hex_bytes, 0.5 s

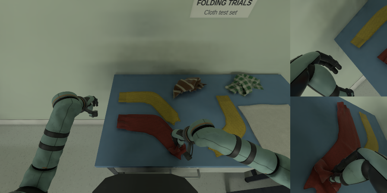R 148 601 206, 16 97 -20, -61 26 75, 0, tips 13 32 106, 18 43 106, 3 41 105. L -242 530 345, -1 100 0, 0 0 -100, 47, tips 13 -9 105, 18 -69 105, 4 -69 105. Base. Head 0 48. Camera 1444, 0 78 63, 100 0 0

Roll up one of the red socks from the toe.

8058B376AA987FE7F5FFF8008008008008008008008008007FC7FE80080080080069B800800800800800800800800800800800800800800
